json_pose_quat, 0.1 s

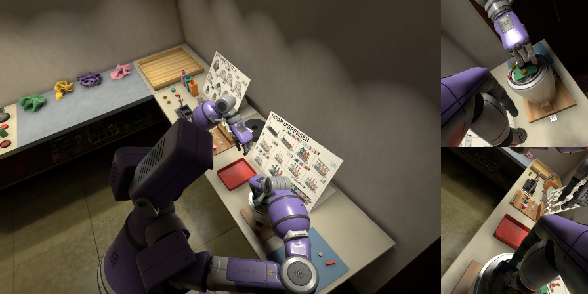R 430 -17 197, 0 1 -100, 2 100 1, 1, tips 15 34 124, 16 57 125, 7 45 63, -10 43 56. L 483 173 261, 0 0 -100, -17 98 0, 10, tips 15 -29 124, 16 -65 125, 7 -43 74, -10 -41 65. Base. Camera 109 -510 1151, 25 63 -74, 87 -48 -11
{"right": {"position": [0.430, -0.017, 0.197], "rotation": [0.000, 0.009, 1.000, 0.005], "gripper": 0.001, "thumb": [0.015, 0.034, 0.124], "index": [0.016, 0.057, 0.125], "middle": [0.007, 0.045, 0.063], "ring": [-0.010, 0.043, 0.056]}, "left": {"position": [0.483, 0.173, 0.261], "rotation": [0.000, 0.087, -0.996, 0.002], "gripper": 0.010, "thumb": [0.015, -0.029, 0.124], "index": [0.016, -0.065, 0.125], "middle": [0.007, -0.043, 0.074], "ring": [-0.010, -0.041, 0.065]}, "base": [0.000, 0.000, 0.000]}

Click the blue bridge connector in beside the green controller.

{"right": {"position": [0.430, -0.017, 0.194], "gripper": 0.000, "thumb": [0.017, 0.044, 0.121], "index": [0.017, 0.048, 0.122]}, "left": {"thumb": [0.015, -0.030, 0.124], "index": [0.015, -0.064, 0.125], "middle": [0.006, -0.043, 0.074], "ring": [-0.010, -0.041, 0.066]}}
